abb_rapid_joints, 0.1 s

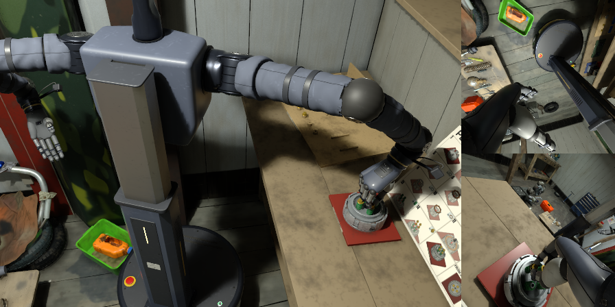R joints 63 119 -110 84 -65 86 3, 17 -635 898, 0 0 -100, -65 76 0, 1, tips 14 34 124, 16 57 125, 7 44 69, -10 40 61, -21 39 56. L joints 75 122 -126 118 105 -81 37, 11 377 912, -63 -77 -9, -1 -11 99, 96, tips 15 12 123, 21 -106 124, 4 -106 125, -13 -107 122, -28 -104 102. Torso joints 733. Base. Camera -802 -437 1798, 70 19 -69, 25 -97 -1
T_ROB_R: MoveAbsJ [62.6,118.5,-110.2,84.4,-65.0,85.5,3.4], vmax, fine, tool0;
T_ROB_R: g_MoveTo 1.0;
T_ROB_R: Set_thumb [14.3,34.3,123.8];
T_ROB_R: Set_index [16.0,57.0,124.9];
T_ROB_R: Set_middle [6.7,43.6,68.7];
T_ROB_R: Set_ring [-9.6,40.0,61.4];
T_ROB_R: Set_little [-21.0,39.5,55.5];
T_ROB_L: MoveAbsJ [75.4,122.3,-126.3,118.2,105.5,-81.3,37.0], vmax, fine, tool0;
T_ROB_L: g_MoveTo 96.0;
T_ROB_L: Set_thumb [15.1,12.0,123.1];
T_ROB_L: Set_index [21.1,-105.7,124.2];
T_ROB_L: Set_middle [4.0,-106.2,125.3];
T_ROB_L: Set_ring [-12.5,-106.9,121.5];
T_ROB_L: Set_little [-28.1,-104.4,102.2];
Set_torso [732.8];
Set_base [0.0,0.0,0.0];

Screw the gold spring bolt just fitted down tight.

T_ROB_R: MoveAbsJ [66.0,119.5,-114.8,77.0,-50.4,85.2,15.8], vmax, fine, tool0;
T_ROB_R: g_MoveTo 0.0;
T_ROB_R: Set_thumb [16.2,43.7,121.2];
T_ROB_R: Set_index [17.4,47.9,121.8];
T_ROB_R: Set_middle [6.7,43.5,66.2];
T_ROB_R: Set_ring [-9.6,40.0,58.8];
T_ROB_R: Set_little [-20.9,39.9,53.8];
T_ROB_L: MoveAbsJ [75.4,122.4,-126.2,118.2,105.5,-81.4,37.0], vmax, fine, tool0;
Set_torso [732.0];
